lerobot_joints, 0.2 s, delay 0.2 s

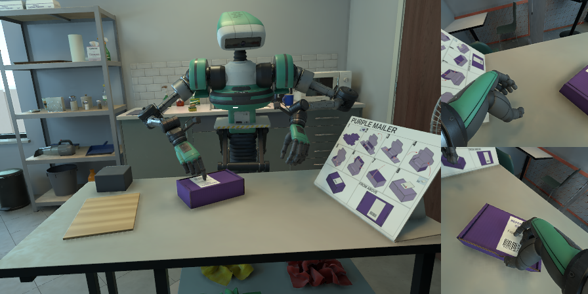R joints 31 51 -37 105 70 -60 7, 467 -162 81, -22 23 -95, 86 51 -7, 36, tips 15 12 124, 15 81 125, 7 44 74, -10 41 66, -22 39 59. L joints 24 66 -40 132 32 -61 86, 433 165 124, 7 -42 -90, -96 -28 5, 46, tips 15 -17 124, 21 -78 126, 4 -77 125, -12 -78 121, -27 -79 109. Torso joints 284. Base. Camera 1497 9 456, -96 -8 -25, -7 100 -5
{"right_j1.pos": 31.5, "right_j2.pos": 51.3, "right_j3.pos": -37.2, "right_j4.pos": 104.6, "right_j5.pos": 70.3, "right_j6.pos": -60.4, "right_j7.pos": 7.3, "right_grip.pos": 37, "right_thumb_x.pos": 14.6, "right_thumb_y.pos": 12.1, "right_thumb_z.pos": 124.3, "right_index_x.pos": 15.2, "right_index_y.pos": 81.5, "right_index_z.pos": 125.2, "right_middle_x.pos": 6.5, "right_middle_y.pos": 43.7, "right_middle_z.pos": 74.1, "right_ring_x.pos": -9.9, "right_ring_y.pos": 40.5, "right_ring_z.pos": 66.3, "right_little_x.pos": -21.6, "right_little_y.pos": 38.6, "right_little_z.pos": 59.4, "left_j1.pos": 23.6, "left_j2.pos": 65.9, "left_j3.pos": -39.7, "left_j4.pos": 132.0, "left_j5.pos": 32.5, "left_j6.pos": -60.7, "left_j7.pos": 85.9, "left_grip.pos": 48, "left_thumb_x.pos": 14.7, "left_thumb_y.pos": -16.6, "left_thumb_z.pos": 124.2, "left_index_x.pos": 20.7, "left_index_y.pos": -77.5, "left_index_z.pos": 125.6, "left_middle_x.pos": 3.9, "left_middle_y.pos": -77.0, "left_middle_z.pos": 125.1, "left_ring_x.pos": -12.3, "left_ring_y.pos": -77.6, "left_ring_z.pos": 121.2, "left_little_x.pos": -27.0, "left_little_y.pos": -79.5, "left_little_z.pos": 109.0, "t1.pos": 283.8, "forward.pos": 0.0, "left.pos": 0.0, "turn_left.pos": 0.0}

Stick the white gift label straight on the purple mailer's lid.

{"right_j1.pos": 31.2, "right_j2.pos": 51.4, "right_j3.pos": -37.3, "right_j4.pos": 104.5, "right_j5.pos": 70.3, "right_j6.pos": -60.4, "right_j7.pos": 7.1, "right_grip.pos": 45, "right_thumb_x.pos": 14.6, "right_thumb_y.pos": 9.3, "right_thumb_z.pos": 124.3, "right_index_x.pos": 14.2, "right_index_y.pos": 92.9, "right_index_z.pos": 125.2, "right_middle_x.pos": 6.6, "right_middle_y.pos": 43.5, "right_middle_z.pos": 73.8, "right_ring_x.pos": -9.9, "right_ring_y.pos": 40.7, "right_ring_z.pos": 66.4, "right_little_x.pos": -21.3, "right_little_y.pos": 38.6, "right_little_z.pos": 58.8, "left_j1.pos": 23.8, "left_j2.pos": 65.7, "left_j3.pos": -39.8, "left_j4.pos": 131.8, "left_j5.pos": 32.6, "left_j6.pos": -60.7, "left_j7.pos": 85.7, "left_grip.pos": 48, "left_thumb_x.pos": 14.5, "left_thumb_y.pos": -16.7, "left_thumb_z.pos": 124.2, "left_index_x.pos": 20.7, "left_index_y.pos": -77.5, "left_index_z.pos": 125.6, "left_middle_x.pos": 3.9, "left_middle_y.pos": -77.1, "left_middle_z.pos": 125.1, "left_ring_x.pos": -12.2, "left_ring_y.pos": -77.8, "left_ring_z.pos": 121.2, "left_little_x.pos": -27.0, "left_little_y.pos": -79.6, "left_little_z.pos": 109.0, "t1.pos": 283.6, "forward.pos": 0.1, "left.pos": 0.2, "turn_left.pos": 0.0}
